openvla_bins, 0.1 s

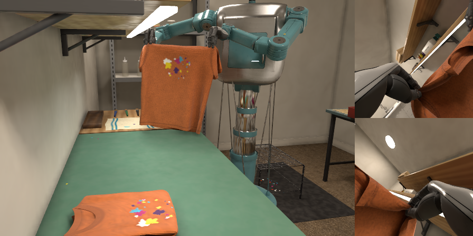R -134 -355 1363, -2 68 -73, -1 -73 -68, 0, tips 17 36 125, 23 52 126, 3 50 125. L 156 -331 1320, -28 86 -41, 30 49 82, 0, tips 15 -37 125, 21 -52 126, 5 -49 125. Base. Camera 414, 0 -97 -24

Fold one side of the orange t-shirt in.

128 132 123 127 127 128 0 128 128 128 128 128 128 128 128 128 128 132 124 128 126 128 0 128 128 128 128 128 128 128 128 128 128 128 128
